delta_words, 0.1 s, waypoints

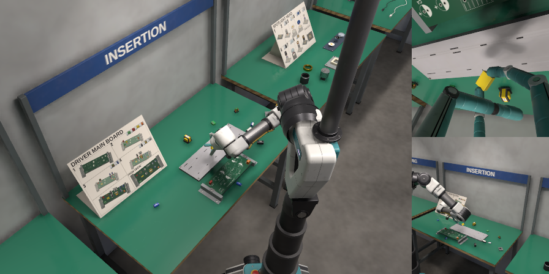R 42 1411 1317, -12 82 56, -99 -10 -6, 49, tips 0 53 154, 17 8 202, -18 8 203. Base. Camera 1513, 0 71 70, 100 0 0

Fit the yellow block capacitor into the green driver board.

R right 32 down 1 near 116 tipnear 8 cw 15 tipleft 34 close 14t500500500i493498498m508498498 B500500500
